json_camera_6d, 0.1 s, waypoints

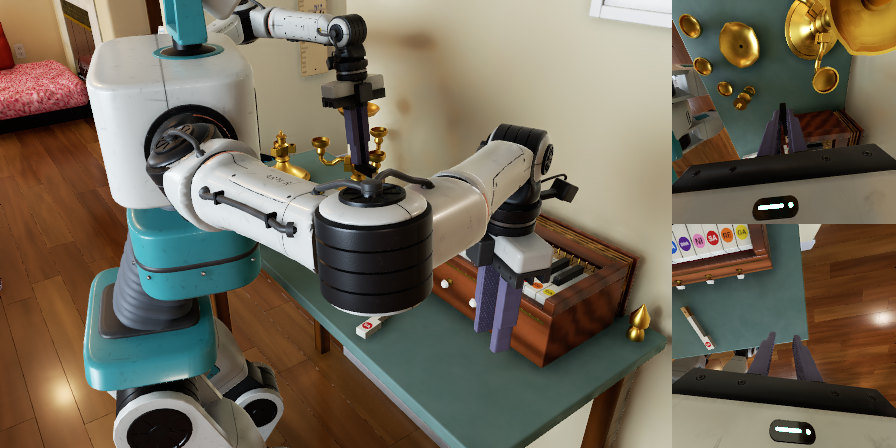R 211 146 781, 2 88 48, 29 46 -84, 32. L 52 -143 1237, 11 93 36, 82 -29 49, 11. Base. Camera 658, -2 -87 -48
{"right": {"position": [0.211, 0.146, 0.781], "rotation": [0.957, -0.154, 0.246, 0.290, 0.458, -0.841], "gripper": 0.032}, "left": {"position": [0.052, -0.143, 1.237], "rotation": [-0.560, -0.241, 0.792, 0.820, -0.294, 0.491], "gripper": 0.011}, "base": [0.000, 0.000, 0.000]}

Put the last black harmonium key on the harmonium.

{"right": {"position": [0.211, 0.146, 0.781], "rotation": [0.957, -0.154, 0.246, 0.290, 0.459, -0.840], "gripper": 0.032}, "left": {"position": [0.093, -0.131, 1.184], "rotation": [-0.847, -0.085, 0.524, 0.505, -0.431, 0.747], "gripper": 0.000}, "base": [0.000, 0.000, 0.000]}
